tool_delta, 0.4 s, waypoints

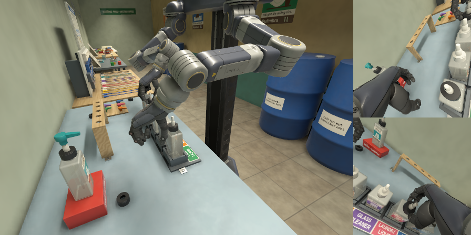R -134 274 716, 0 100 -1, -93 0 -38, 22, tips 7 29 123, 25 67 125, 5 65 124, -10 43 56, -22 42 51. L -86 284 400, 1 100 1, 98 -1 -21, 46, tips 15 -16 124, 24 -77 126, 6 -78 125, -10 -41 65, -21 -40 59. Base. Camera 1222, -2 46 89, 100 5 0

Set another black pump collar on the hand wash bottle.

R500500500500500501485t521529488i496482494m500488495r500501500l501499501 L454474535501499422502t500501500i500500500m500499500r500501501l500501501 B500500500
